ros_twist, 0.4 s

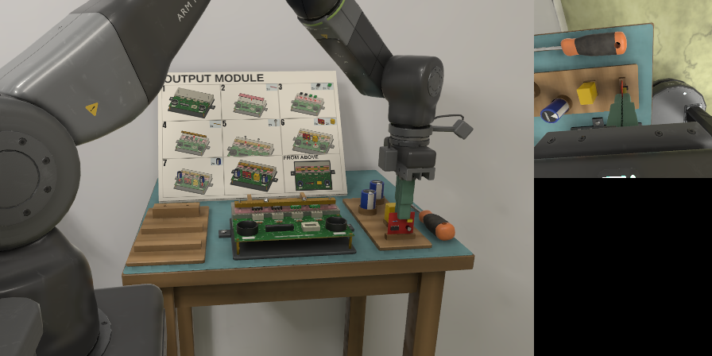R 348 -534 60, 0 0 -100, -100 8 0, 1. Base. Camera -345 -162 360, 94 -18 -30, -19 -98 0

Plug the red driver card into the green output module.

twist: {linear: {x: 0.000, y: 0.013, z: 0.063}, angular: {x: 0.00, y: 0.00, z: 0.00}}
gripper: {position: 0.000}
cmd_vel: {linear: {x: 0.000, y: 0.000}, angular: {z: 0.000}}
